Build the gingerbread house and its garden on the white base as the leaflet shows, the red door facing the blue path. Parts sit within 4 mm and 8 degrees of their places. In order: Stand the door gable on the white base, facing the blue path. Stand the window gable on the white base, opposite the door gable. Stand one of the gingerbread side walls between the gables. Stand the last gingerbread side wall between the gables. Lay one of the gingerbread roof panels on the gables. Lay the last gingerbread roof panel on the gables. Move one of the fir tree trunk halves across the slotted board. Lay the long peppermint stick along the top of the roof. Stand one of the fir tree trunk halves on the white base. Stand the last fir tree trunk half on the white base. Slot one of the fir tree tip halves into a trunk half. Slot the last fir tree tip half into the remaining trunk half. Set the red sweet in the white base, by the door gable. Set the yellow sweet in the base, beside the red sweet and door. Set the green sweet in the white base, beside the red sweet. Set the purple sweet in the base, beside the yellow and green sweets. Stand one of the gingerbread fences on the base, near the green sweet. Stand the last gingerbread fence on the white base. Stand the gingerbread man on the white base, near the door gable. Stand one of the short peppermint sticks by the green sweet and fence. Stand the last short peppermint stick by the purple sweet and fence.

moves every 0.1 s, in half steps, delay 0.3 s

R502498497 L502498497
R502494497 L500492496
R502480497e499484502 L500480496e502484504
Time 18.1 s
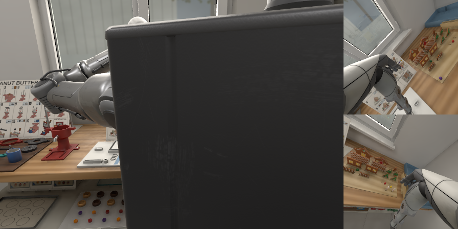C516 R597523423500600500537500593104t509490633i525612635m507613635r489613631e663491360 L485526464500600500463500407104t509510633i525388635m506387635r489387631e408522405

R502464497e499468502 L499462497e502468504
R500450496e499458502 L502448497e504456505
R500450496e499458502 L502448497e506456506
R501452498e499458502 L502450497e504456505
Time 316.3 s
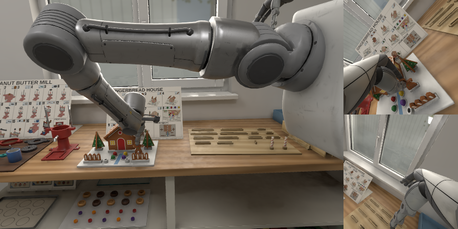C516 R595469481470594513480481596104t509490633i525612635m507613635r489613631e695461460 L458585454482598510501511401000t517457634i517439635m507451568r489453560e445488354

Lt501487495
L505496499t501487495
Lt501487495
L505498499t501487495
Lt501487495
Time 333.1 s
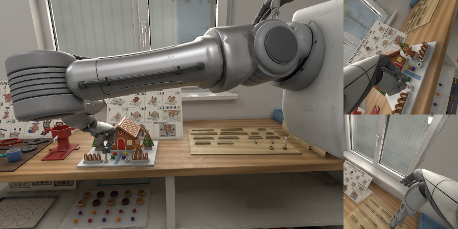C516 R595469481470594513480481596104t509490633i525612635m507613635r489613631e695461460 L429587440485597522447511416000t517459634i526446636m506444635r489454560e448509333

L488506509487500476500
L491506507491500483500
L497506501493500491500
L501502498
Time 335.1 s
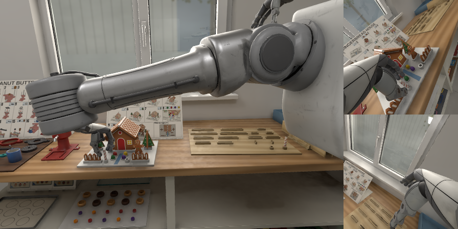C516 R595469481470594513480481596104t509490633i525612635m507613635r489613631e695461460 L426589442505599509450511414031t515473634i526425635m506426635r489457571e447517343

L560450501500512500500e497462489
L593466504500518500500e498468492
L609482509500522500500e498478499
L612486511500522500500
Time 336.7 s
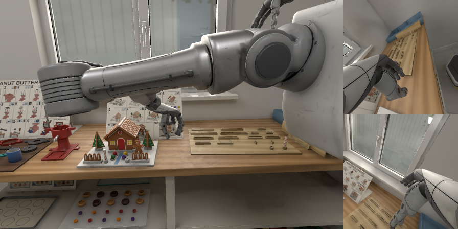C516 R595469481470594513480481596104t509490633i525612635m507613635r489613631e695461460 L500575450507600505414508449031t515473634i526425635m506426635r489457571e446513353

L614498512501520498500
L612498511501520498500
L612498511500522500500
L612498511502522501500
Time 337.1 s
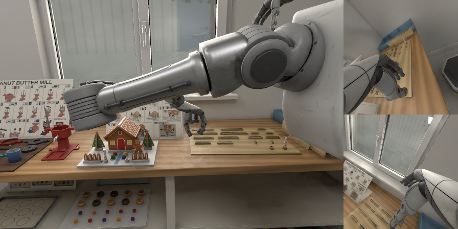C516 R595469481470595513480481596104t509490633i525612635m507613635r489613631e694461460 L524575453507600503407507463031t515473634i526425635m506426635r489457571e449525368

L612496511502520501500
L612496511500520500500
L612498511500522500500
L610498510500522500500
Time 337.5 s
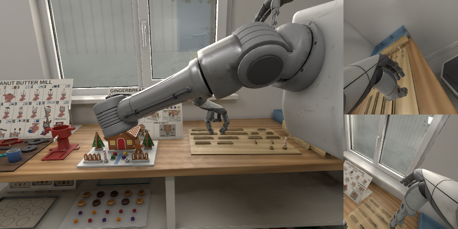C516 R595469481470595513480481596104t509490633i525612635m507613635r489613631e694461460 L551575456506600502402507480031t515473634i526425635m506426635r489457571e461539392

L612496511501520498500
L611498513501520498500
L610498510500520500500
L609498509500520500500
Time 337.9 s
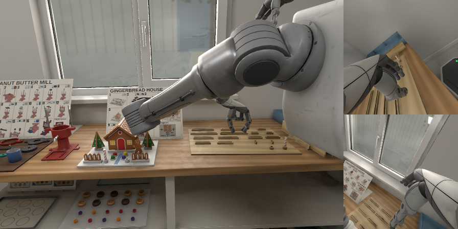C516 R595469481470594513480481596104t509490633i525612635m507613635r489613631e694461460 L572575459506600501400506494031t515473634i526425635m506426635r489457571e472543407

L609498511501520498500
L609498511501522498500
L608500510500522500500
L603504510502520501500e602498544
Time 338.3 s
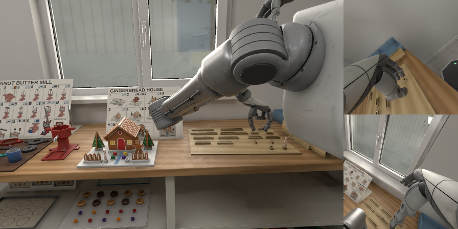C516 R595469481470594513480481596104t509490633i525612635m507613635r489613631e694461460 L599576462506600499401506512031t515473634i526425635m506426635r489457571e496546428

L588510508503516499500e589502530
L570516504501512498500
L538522502
L512522500
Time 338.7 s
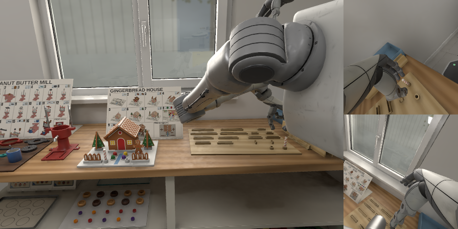C516 R595469482470594513480481596104t509490633i525612635m507613635r489613631e694461460 L619577464505600498403505525031t515473634i526425635m506426635r489457571e513545437

L498516499
L497508498
hold
hold
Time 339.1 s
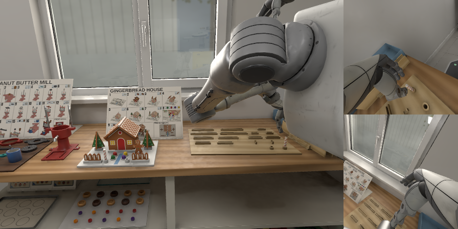C516 R595469481470594513480481596104t509490633i525612635m507613635r489613631e694461460 L626581465505600498404505529031t515473634i526425635m506426635r489457571e523546439

hold
hold
hold
hold
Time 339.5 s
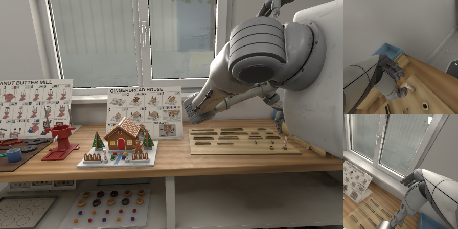C516 R595469481470594513480481596104t509490633i525612635m507613635r489613631e695461460 L626582465505600498404506529031t515473634i526425635m506426635r489457571e523546439

L497500498
L494500499
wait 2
L498498496
hold
